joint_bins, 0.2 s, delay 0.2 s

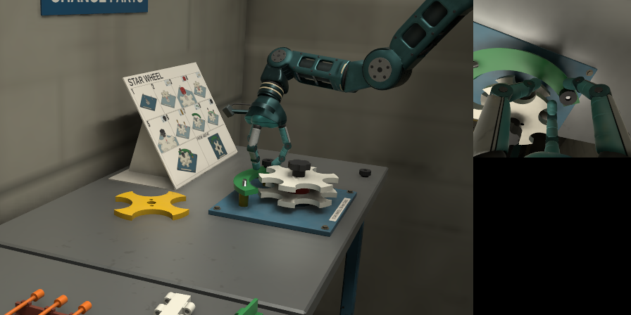R joints -15 30 63 40 -94 90, 507 190 83, 1 0 -100, 31 -95 1, 43, tips 0 -30 153, 26 15 153, -25 14 152. Torso joints 825. Base. Camera -541 1213 485, 72 -64 -26, -66 -75 5

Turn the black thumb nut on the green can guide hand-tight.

131 125 132 128 125 126 75 128 128 128 128 128 128 128 128 128 128 128 128 128
